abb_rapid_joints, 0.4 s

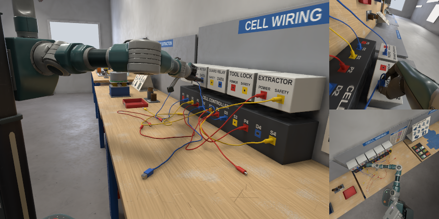R joints 47 94 -56 101 6 -11 20, 589 -518 209, 71 -59 -38, 69 70 22, 5, tips 12 31 125, 16 58 127, 7 45 62, -10 43 56, -22 42 51. Torso joints 614. Base. Camera -490 -848 339, 87 42 -25, 44 -90 1
MoveAbsJ [47.4,93.6,-56.1,101.4,6.3,-11.4,20.1], vmax, fine, tool0;
g_MoveTo 5.4;
Set_thumb [12.5,31.4,125.0];
Set_index [15.6,58.2,126.7];
Set_middle [6.7,45.4,62.5];
Set_ring [-10.1,43.5,55.5];
Set_little [-21.8,41.6,50.6];
Set_torso [613.7];
Set_base [0.0,0.0,0.0];

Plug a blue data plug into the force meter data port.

MoveAbsJ [46.9,94.6,-55.0,103.2,8.3,-12.4,18.7], vmax, fine, tool0;
g_MoveTo 10.3;
Set_thumb [13.5,26.7,124.6];
Set_index [15.2,64.2,125.7];
Set_middle [6.7,44.4,64.0];
Set_ring [-10.1,42.6,57.3];
Set_little [-21.6,41.1,52.2];
Set_base [-0.1,0.0,0.0];
